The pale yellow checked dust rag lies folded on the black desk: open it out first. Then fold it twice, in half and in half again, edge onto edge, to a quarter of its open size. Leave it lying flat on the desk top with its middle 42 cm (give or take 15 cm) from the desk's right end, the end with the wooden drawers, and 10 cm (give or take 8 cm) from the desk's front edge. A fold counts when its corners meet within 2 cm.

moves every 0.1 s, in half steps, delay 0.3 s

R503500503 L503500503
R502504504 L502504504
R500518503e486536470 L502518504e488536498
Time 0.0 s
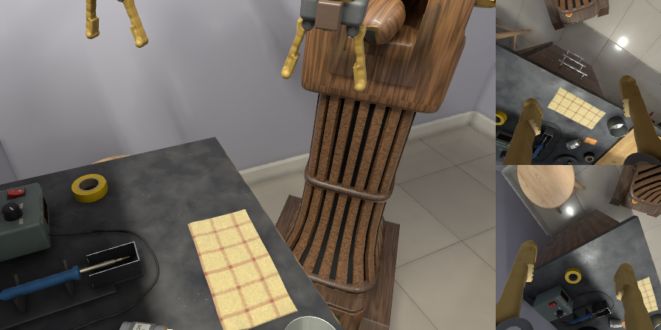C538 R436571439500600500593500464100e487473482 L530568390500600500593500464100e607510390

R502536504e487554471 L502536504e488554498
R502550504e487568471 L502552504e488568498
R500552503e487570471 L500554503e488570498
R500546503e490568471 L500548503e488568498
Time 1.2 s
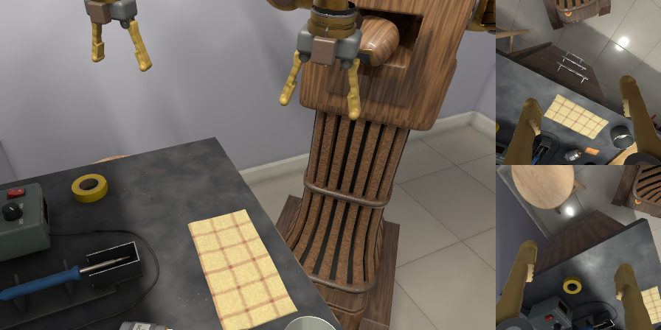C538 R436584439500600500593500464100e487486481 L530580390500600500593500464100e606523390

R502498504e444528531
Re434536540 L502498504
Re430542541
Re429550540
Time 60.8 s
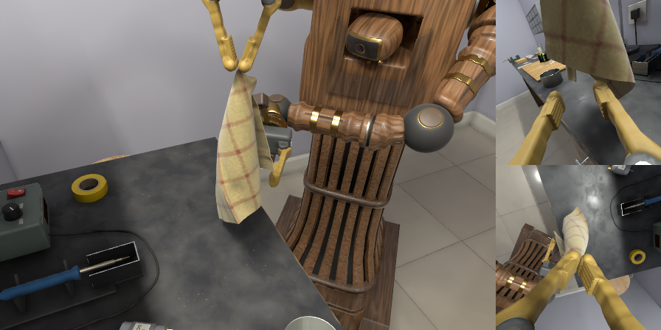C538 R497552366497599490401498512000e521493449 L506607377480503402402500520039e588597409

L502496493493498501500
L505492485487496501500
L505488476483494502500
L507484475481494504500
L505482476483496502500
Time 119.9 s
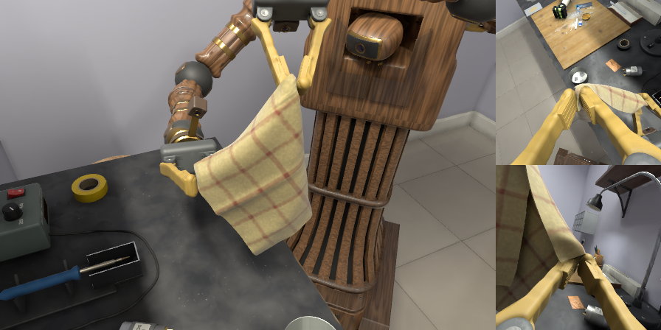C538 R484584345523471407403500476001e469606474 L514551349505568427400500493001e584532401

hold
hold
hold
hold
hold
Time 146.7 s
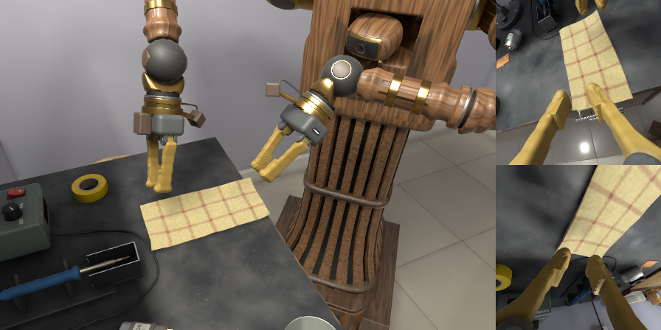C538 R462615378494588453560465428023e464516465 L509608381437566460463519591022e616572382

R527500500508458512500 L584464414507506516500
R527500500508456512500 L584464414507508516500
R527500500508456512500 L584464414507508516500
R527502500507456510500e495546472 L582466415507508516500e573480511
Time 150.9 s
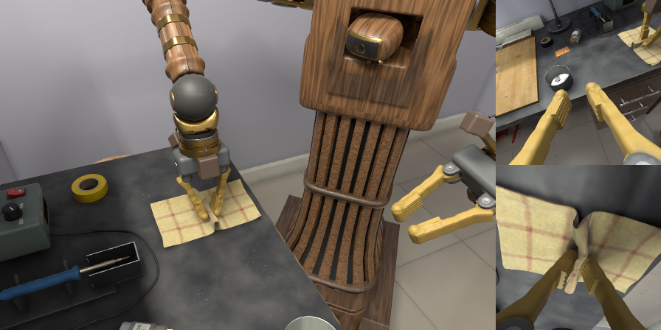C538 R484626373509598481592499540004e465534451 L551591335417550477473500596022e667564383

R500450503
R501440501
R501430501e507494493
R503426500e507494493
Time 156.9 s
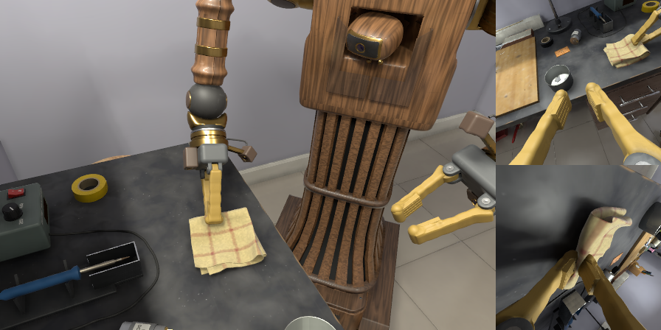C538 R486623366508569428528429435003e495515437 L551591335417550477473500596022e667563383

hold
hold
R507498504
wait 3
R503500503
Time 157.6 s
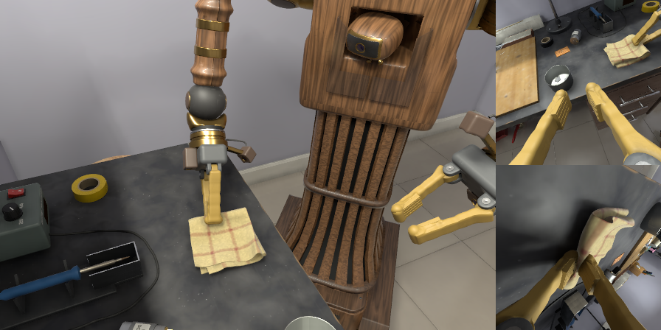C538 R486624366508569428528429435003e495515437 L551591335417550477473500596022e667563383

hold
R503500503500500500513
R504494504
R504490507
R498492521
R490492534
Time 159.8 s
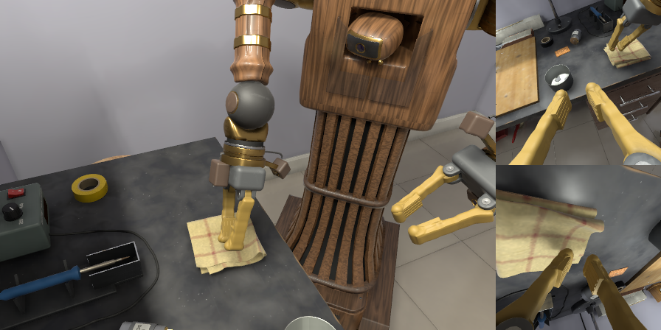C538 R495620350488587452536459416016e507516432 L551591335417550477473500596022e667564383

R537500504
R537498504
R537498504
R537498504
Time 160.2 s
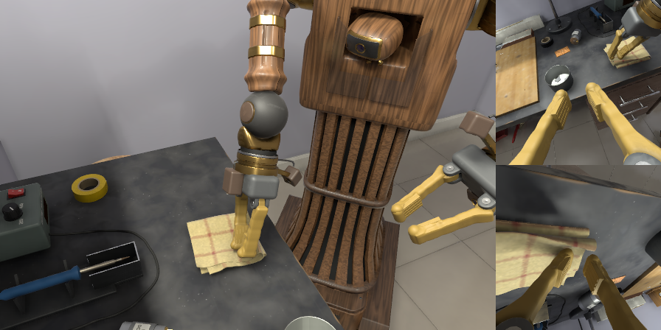C538 R500623349487587452536460416016e512517430 L551591335417550477473500596022e667564383

R537492504
R535482505
R528462509
R519444518
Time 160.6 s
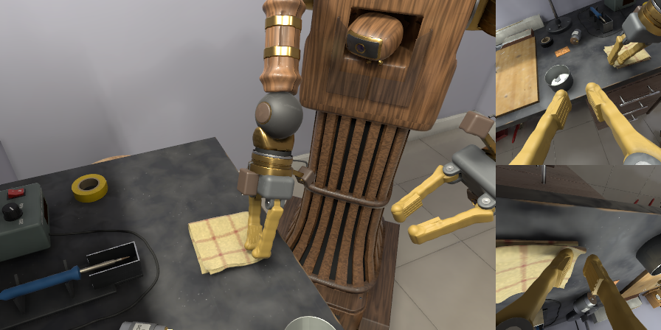C538 R506622349487587452537459416016e517517430 L551591335417550477473500596022e667564383

R508430541
R500426568
R496424586500500500500
R494428590
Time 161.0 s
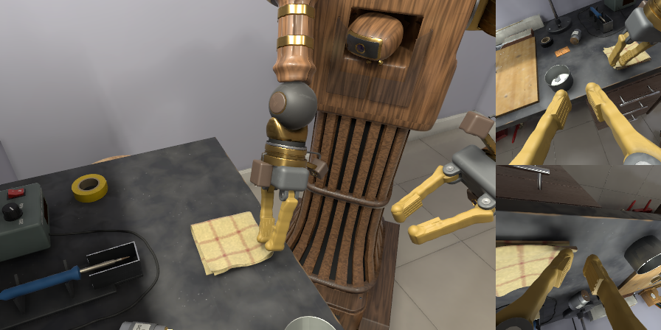C538 R510617350487587452537459416016e520512432 L551591335417550477473500596022e667564383

R496440581
R498454562
R500474538
R501488518
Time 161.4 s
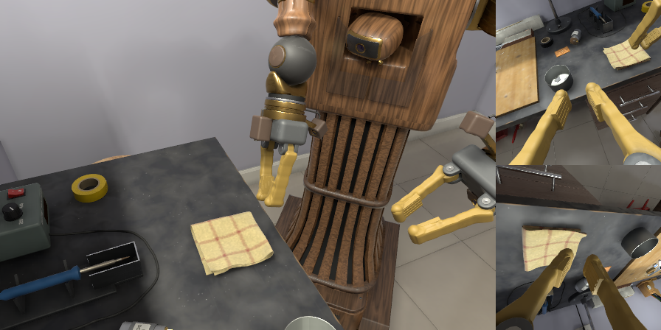C538 R509604363487587452536459416016e522498443 L551591335417550477473500596022e667564383

hold
hold
R500508494506500503496e453534467
R499520482514500506500e439550453
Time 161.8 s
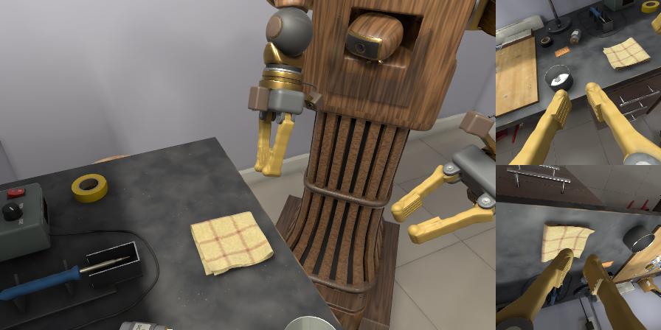C538 R509598371487587452536459416016e522492450 L551591335417550477473500596022e667564383

R497538465522500509500
R496550455532500511500
R495558447536498513500
R493560446539498513500
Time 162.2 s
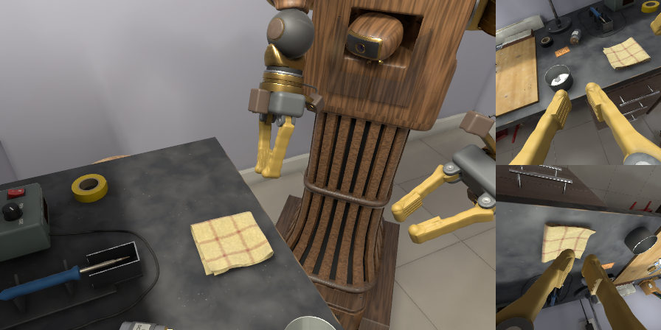C538 R508600368485589457537464414012e517496446 L551591335417550477473500596022e667564383

R495560450536500513500
R497558459532500511500
R501556475521500508500
R503552489
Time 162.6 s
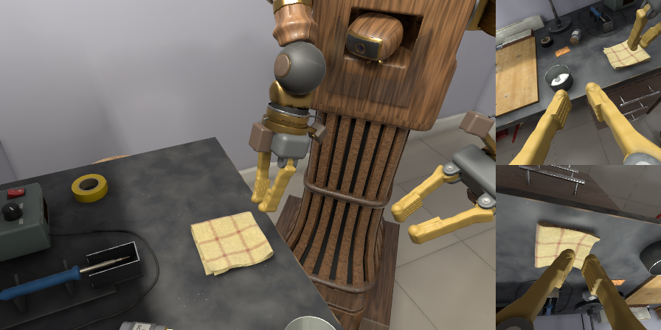C538 R507609360480594474539484410012e512508436 L551591335417550476473500596022e667564383

R501540499
R503530503
R503522503
R504518504
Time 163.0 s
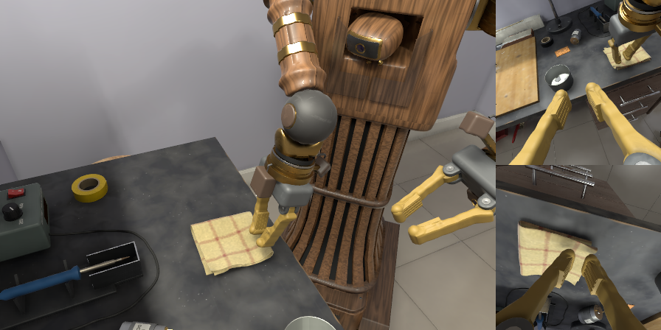C538 R507621353475596490540501408012e514526426 L551591335417550476473500596022e667564383

R501510504
hold
hold
R501482504
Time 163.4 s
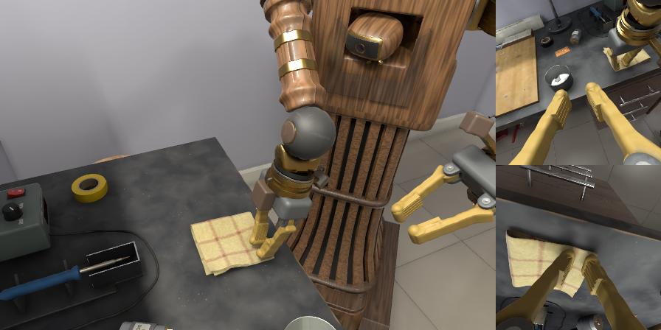C538 R507625353475596489540500408012e514529425 L551591335417550477473500596022e667564383

R501464507
R502444514
R505430526e485478511
R507422548
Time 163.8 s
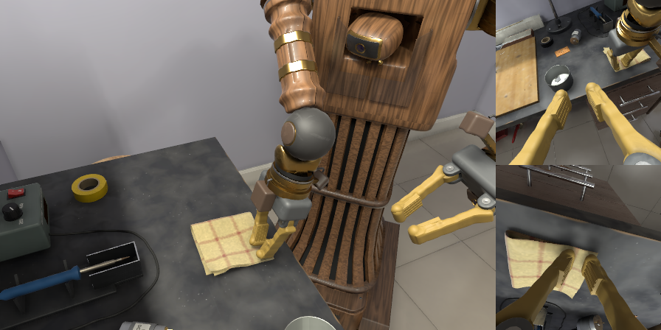C538 R507623353475596489540500408012e514527425 L551591335417550477473500596022e667564383

R508416567
R509414580
R510416581
R509430571
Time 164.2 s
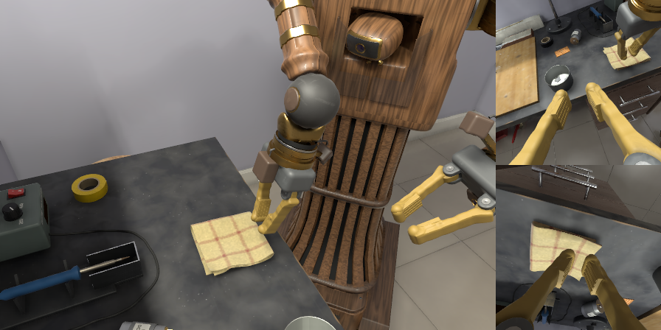C538 R507613358475596489540500408012e513519429 L551591335417550477473500596022e667564383

R508446555
R504468534
R502484517
hold
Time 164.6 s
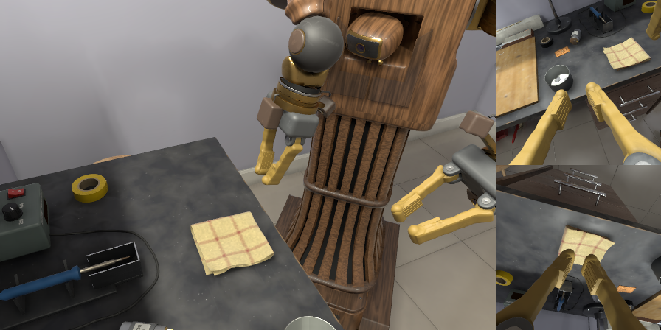C538 R509599371475596488540499408012e513502440 L551591335417550477473500596022e667564383

hold
hold
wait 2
R500498503
hold
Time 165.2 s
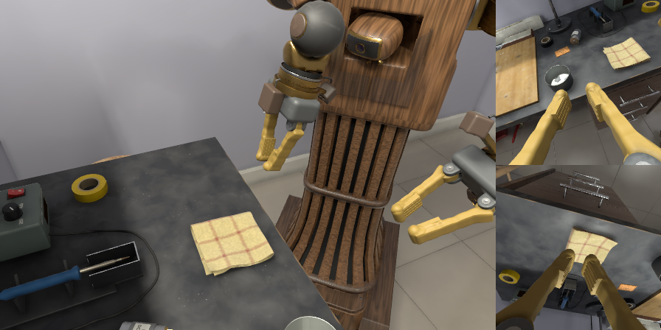C538 R509596373475596489540500408012e513498444 L551591335417550477473500596022e667564383

hold
R500498503500500500540 L501498504500500500540
R500498503500500500540 L501498504500500500540
R500498503500500500540 L501498504500500500540
R501498504500500500540 L500498506500500500540
R501498504500500500540 L500498506500500500535
R501498504500500500532
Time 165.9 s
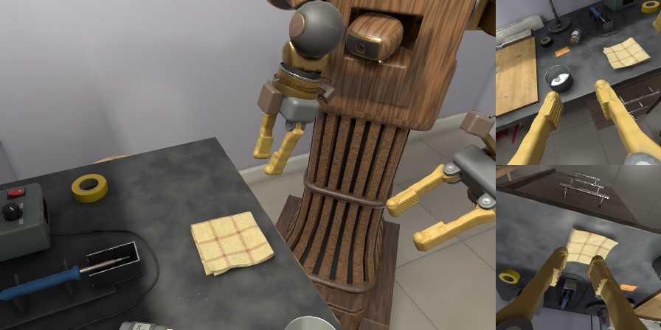C538 R509596373475596489540500408049e513498444 L551591335416550477473500596065e667564383

hold
hold
hold
hold
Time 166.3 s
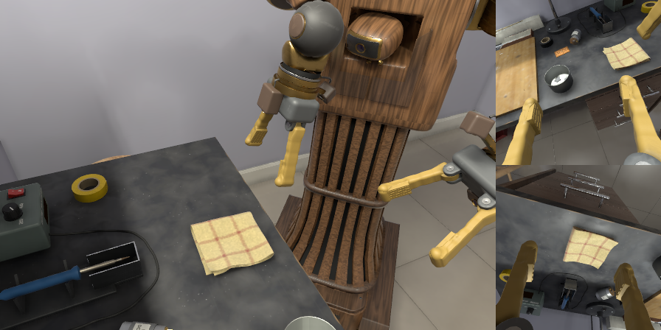C538 R509596374475596489540500408100e513498444 L551591335416550477473500596100e667564383

hold
hold
hold
hold
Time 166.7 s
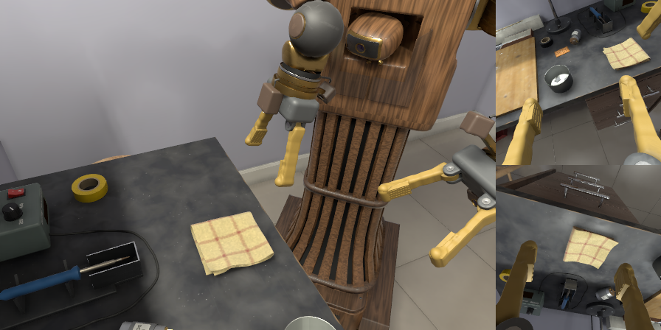C538 R509596374475596489540500408100e513498444 L551591335416550477473500596100e667564383

hold
hold
hold
hold
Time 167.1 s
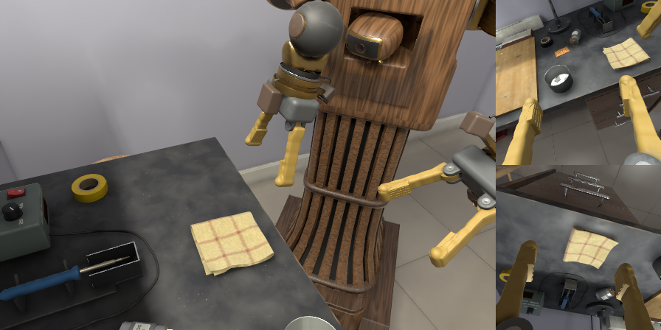C538 R509596374475596489540500408100e513498444 L551591335416550477473500596100e667564383

done
